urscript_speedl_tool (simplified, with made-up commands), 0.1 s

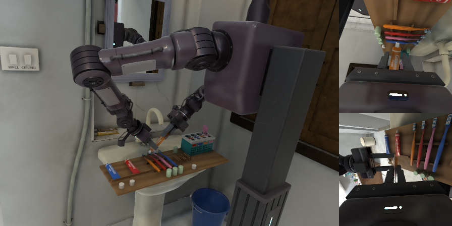R 26 440 984, -60 72 -36, 57 70 44, 8. L -23 478 950, 58 71 40, -57 0 82, 36. Base. Camera 623, 4 31 95, 99 -11 0

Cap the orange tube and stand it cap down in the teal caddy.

right: speedl(in_tool([-0.009, 0.006, -0.049, 0.08, 0.05, -0.28]), a=5)
right: rq_move(237)
left: speedl(in_tool([0.095, -0.048, -0.102, -0.08, 0.58, -0.51]), a=5)
left: rq_move(171)
set_base([0.000, 0.000, 0.00])
